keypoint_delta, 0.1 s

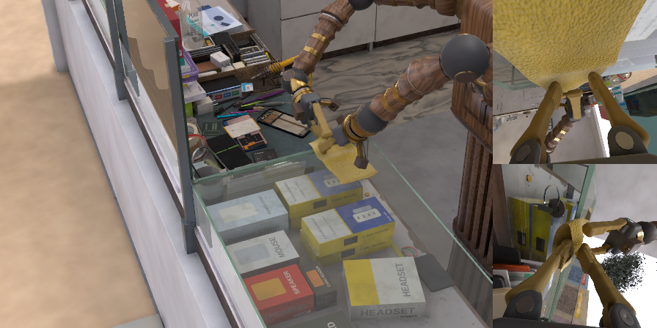R 143 1216 1695, 33 24 -91, 8 -97 -23, 10. L 159 1204 1649, -36 74 57, -85 0 -53, 45. Camera 1365, -3 61 79, 100 5 0

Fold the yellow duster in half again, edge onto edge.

R498502502502490499500510503 L500501500500500499500500499
